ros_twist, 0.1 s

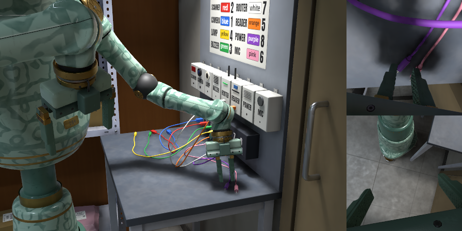R 358 -233 1165, -24 26 -93, 39 91 16, 110. L 505 285 855, 20 -23 -95, 91 41 9, 25. Base. Camera 766 -740 1394, -38 88 -30, 92 39 -2

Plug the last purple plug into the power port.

right_twist: {linear: {x: 0.000, y: 0.000, z: 0.000}, angular: {x: 0.00, y: 0.00, z: 0.00}}
right_gripper: {position: 0.110}
left_twist: {linear: {x: -0.001, y: 0.001, z: 0.010}, angular: {x: -0.16, y: -0.02, z: 0.17}}
left_gripper: {position: 0.025}
cmd_vel: {linear: {x: 0.000, y: 0.000}, angular: {z: 0.00}}
